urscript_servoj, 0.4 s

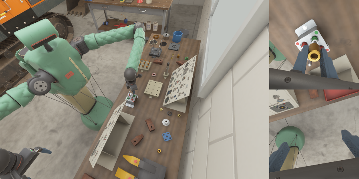R joints 27 103 -7 119 -70 101 -152, 506 -580 359, 0 0 -100, 0 -100 0, 110. L joints 97 39 -95 117 94 -86 126, 663 73 151, 0 0 -100, 75 -66 0, 24. Torso joints 649. Base. Camera 968 -386 984, -30 48 -83, 90 42 -8
servoj([0.4714, 1.7988, -0.1263, 2.0826, -1.2151, 1.7672, -2.6616]) # right
rq_move(0) # right
servoj([1.6917, 0.6837, -1.6631, 2.0392, 1.6453, -1.5086, 2.1927]) # left
rq_move(199) # left
set_torso([0.649])
set_base([0.000, 0.000, 0.0000])

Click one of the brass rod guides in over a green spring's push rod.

servoj([0.4741, 1.7988, -0.1304, 2.0838, -1.2158, 1.7659, -2.6614]) # right
servoj([1.6436, 0.6808, -1.6903, 2.0382, 1.5852, -1.4730, 2.1972]) # left
rq_move(254) # left
set_torso([0.650])
